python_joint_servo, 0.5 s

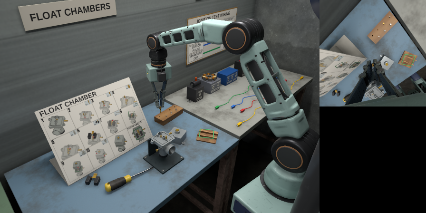R joints -8 32 4 76 -3 72 30, 587 104 170, 1 0 -100, -31 -95 0, 8. Torso joints 284. Base. Camera -198 622 719, 71 -47 -52, -56 -82 -3
arm.servo_j([-0.135, 0.565, 0.077, 1.318, -0.046, 1.254, 0.530])
arm.gripper.move(0.008)
torso.move(0.284)
base.move(0.000, 0.000, 0.000)

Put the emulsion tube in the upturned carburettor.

arm.servo_j([-0.212, 0.312, 0.190, 1.625, -0.060, 1.220, 0.348])
arm.gripper.move(0.000)
